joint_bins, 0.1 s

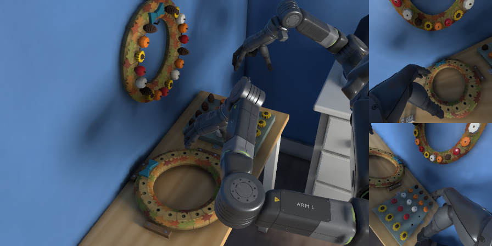R joints 34 80 10 114 85 -91 20, 419 -422 267, -1 4 -100, 100 8 -1, 96, tips 15 -12 123, 24 105 124, 6 106 125, -10 40 66, -21 39 59. L joints 110 10 -82 98 65 -96 84, 501 -55 240, 0 0 -100, -100 0 0, 96, tips 15 12 123, 21 -106 124, 4 -106 125, -13 -107 122, -28 -104 102. Torso joints 190. Base. Camera 315 853 1139, 21 -72 -66, -97 -23 -5

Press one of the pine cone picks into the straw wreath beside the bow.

140 126 111 122 127 132 122 255 128 128 128 128 128 128 128 128 128 128 128 128 128 128 128 127 128 127 128 127 129 128 255 128 128 128 128 128 128 128 128 128 128 128 128 128 128 128 129 128 128 128
